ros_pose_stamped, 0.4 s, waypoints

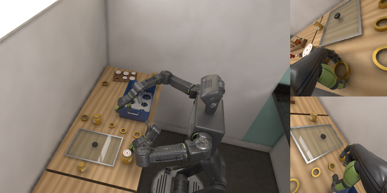R 560 -58 210, 0 -1 -100, 87 49 -1, 34, tips 15 13 111, 16 81 112, 6 43 74, -10 40 66, -21 39 59. L 414 84 16, 0 1 -100, -86 -50 -1, 57, tips 15 -10 125, 23 -82 126, 6 -81 126, -10 -40 67, -21 -39 60. Base. Camera 281 967 1348, 10 -73 -68, -97 -21 9
right_pose: {position: {x: 0.5603, y: -0.0578, z: 0.2100}, orientation: {x: -0.504, y: -0.864, z: 0.003, w: 0.000}}
right_gripper: {position: 0.0344}
right_thumb: {thumb_x: 0.0152, thumb_y: 0.0126, thumb_z: 0.1106}
right_index: {index_x: 0.0156, index_y: 0.0807, index_z: 0.1118}
right_middle: {middle_x: 0.0060, middle_y: 0.0433, middle_z: 0.0741}
right_ring: {ring_x: -0.0102, ring_y: 0.0405, ring_z: 0.0655}
right_little: {little_x: -0.0212, little_y: 0.0387, little_z: 0.0591}
left_pose: {position: {x: 0.4143, y: 0.0835, z: 0.0163}, orientation: {x: -0.867, y: 0.498, z: 0.000, w: 0.003}}
left_gripper: {position: 0.0569}
left_thumb: {thumb_x: 0.0147, thumb_y: -0.0096, thumb_z: 0.1248}
left_index: {index_x: 0.0233, index_y: -0.0818, index_z: 0.1257}
left_middle: {middle_x: 0.0060, middle_y: -0.0812, middle_z: 0.1258}
left_ring: {ring_x: -0.0100, ring_y: -0.0400, ring_z: 0.0665}
left_little: {little_x: -0.0215, little_y: -0.0389, little_z: 0.0600}
base: {forward: 0.0000, left: 0.0000, turn_left: 0.000}

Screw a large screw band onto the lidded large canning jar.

right_pose: {position: {x: 0.5603, y: -0.0577, z: 0.2099}, orientation: {x: -0.504, y: -0.864, z: 0.004, w: 0.000}}
right_gripper: {position: 0.0348}
right_thumb: {thumb_x: 0.0150, thumb_y: 0.0129, thumb_z: 0.1106}
right_index: {index_x: 0.0157, index_y: 0.0808, index_z: 0.1118}
right_middle: {middle_x: 0.0060, middle_y: 0.0434, middle_z: 0.0735}
right_ring: {ring_x: -0.0103, ring_y: 0.0404, ring_z: 0.0656}
right_little: {little_x: -0.0207, little_y: 0.0385, little_z: 0.0585}
left_pose: {position: {x: 0.4145, y: 0.0843, z: 0.0244}, orientation: {x: -0.867, y: 0.498, z: 0.000, w: 0.004}}
left_gripper: {position: 0.0386}
left_thumb: {thumb_x: 0.0156, thumb_y: -0.0266, thumb_z: 0.1229}
left_index: {index_x: 0.0226, index_y: -0.0732, index_z: 0.1250}
left_middle: {middle_x: 0.0060, middle_y: -0.0720, middle_z: 0.1233}
left_ring: {ring_x: -0.0100, ring_y: -0.0410, ring_z: 0.0639}
left_little: {little_x: -0.0215, little_y: -0.0389, little_z: 0.0580}
